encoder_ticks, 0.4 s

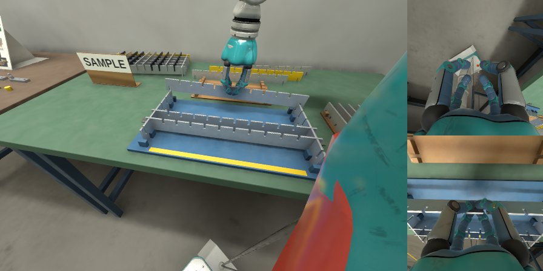R joints 32 80 -46 121 -104 76 56, 355 -383 77, 4 4 -100, -99 17 -3, 3, tips 0 -9 122, 9 0 122, 0 7 123, -7 0 122. L joints 86 87 -95 119 -84 69 61, 381 373 165, 0 0 -100, 97 24 0, 27, tips 0 20 123, 20 0 123, 0 -20 123, -20 0 123. Torso joints 532. Base. Head -44 44. Camera 135 -57 270, 52 -50 -69, -70 -72 0
2408,2963,1520,3422,866,2912,2689,3,0,-9,122,9,0,122,0,7,123,-7,0,122,3022,3042,963,3407,1087,2835,2740,27,0,20,123,20,0,123,0,-20,123,-20,0,123,532,0,0,2048,1546,2548

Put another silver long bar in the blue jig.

2403,2954,1514,3421,852,2909,2693,0,1,7,111,-19,0,100,3,-20,102,15,0,105,3022,3042,963,3408,1087,2835,2740,28,0,21,123,20,0,123,0,-20,123,-20,0,124,532,0,0,2048,1547,2548
